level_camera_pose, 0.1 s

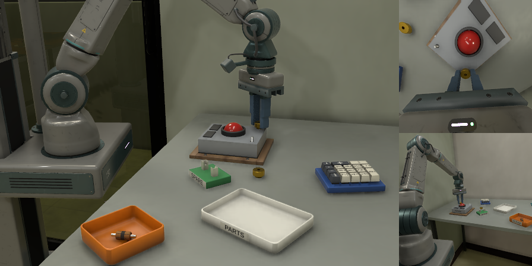R 135 334 1018, 0 100 0, -53 0 85, 23. Camera 396, -1 33 94, 100 3 0
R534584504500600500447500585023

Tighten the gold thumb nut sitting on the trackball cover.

R534584504501600500448501586014
